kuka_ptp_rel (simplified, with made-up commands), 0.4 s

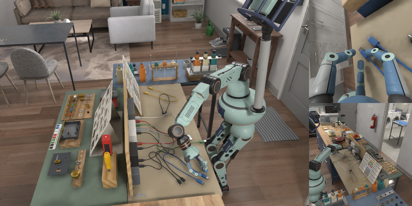R joints -42 69 45 46 69 69, 371 599 898, -49 54 -69, 46 -50 -73, 28, tips 0 -22 147, 19 11 146, -19 11 147. Torso joints 293. Base. Camera 707 1479 1965, -8 -82 -57, -99 11 -2

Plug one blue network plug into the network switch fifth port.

PTP_REL {A1 -0.38, A2 1.82, A3 -0.86, A4 0.33, A5 -0.92, A6 -0.49}
GRIP(27.5)
